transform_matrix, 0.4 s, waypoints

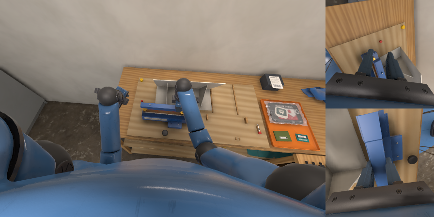R 496 -58 962, 0 0 -100, -100 2 0, 29. L 471 249 1073, 50 5 -87, 79 -43 43, 32. Base. Camera 94 5 1711, 46 4 -89, 9 -100 0
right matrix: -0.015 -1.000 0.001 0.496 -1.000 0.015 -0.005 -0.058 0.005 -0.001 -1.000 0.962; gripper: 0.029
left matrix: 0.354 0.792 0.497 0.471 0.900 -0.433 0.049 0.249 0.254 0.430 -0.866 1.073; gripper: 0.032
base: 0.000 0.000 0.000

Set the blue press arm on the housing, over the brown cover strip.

right matrix: -0.006 -1.000 0.000 0.497 -1.000 0.006 0.013 -0.058 -0.013 0.000 -1.000 0.950; gripper: 0.000
left matrix: 0.354 0.792 0.497 0.471 0.900 -0.433 0.048 0.249 0.254 0.431 -0.866 1.073
